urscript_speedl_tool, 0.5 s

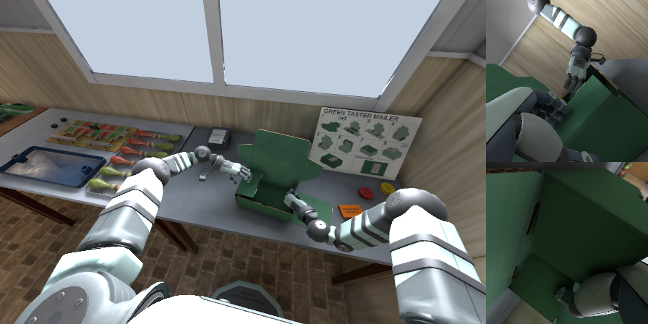R 219 635 377, 36 33 87, -93 1 38, 0, tips 14 39 102, 14 47 105, 6 38 52, -8 36 47. L -6 611 416, 46 88 -13, -85 47 24, 57, tips 13 -5 105, 18 -75 105, 4 -74 106, -10 -75 102. Base. Camera 697, 0 76 65, 100 0 0

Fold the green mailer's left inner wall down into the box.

speedl(in_tool([0.000, -0.001, 0.000, 0.00, 0.00, 0.00]), a=5) # right
rq_move(254) # right
set_thumb([0.000, 0.000, 0.000]) # right
set_index([0.000, 0.000, 0.000]) # right
set_middle([0.000, 0.000, 0.000]) # right
set_ring([0.000, 0.000, 0.000]) # right
speedl(in_tool([0.001, -0.025, 0.021, -0.23, 0.03, 0.06]), a=5) # left
rq_move(73) # left
set_thumb([0.000, 0.000, 0.000]) # left
set_index([0.000, 0.000, 0.000]) # left
set_middle([-0.002, -0.001, -0.002]) # left
set_ring([0.000, 0.000, 0.000]) # left
set_base([0.000, 0.000, 0.000])
